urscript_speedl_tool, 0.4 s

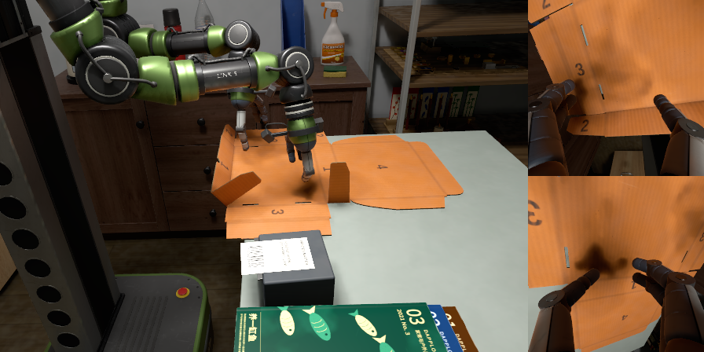R 67 463 827, 2 94 34, -24 -33 91, 46, tips 0 -32 146, 12 31 146, -12 31 147. L -47 450 1005, 17 97 15, -32 20 -93, 110, tips 0 63 146, 12 -64 147, -12 -64 147. Base. Camera 526, -2 51 86, 100 4 0

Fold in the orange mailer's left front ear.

speedl(in_tool([0.051, 0.022, 0.047, 0.35, 0.29, -0.77]), a=5) # right
rq_move(138) # right
set_thumb([0.000, -0.012, 0.000]) # right
set_index([0.000, 0.014, 0.000]) # right
set_middle([0.000, 0.012, 0.000]) # right
speedl(in_tool([-0.078, -0.037, -0.026, 0.19, 0.27, 0.86]), a=5) # left
rq_move(60) # left
set_thumb([0.000, -0.014, -0.001]) # left
set_index([0.000, 0.015, -0.001]) # left
set_middle([0.000, 0.013, -0.001]) # left
set_base([0.000, 0.000, 0.000])
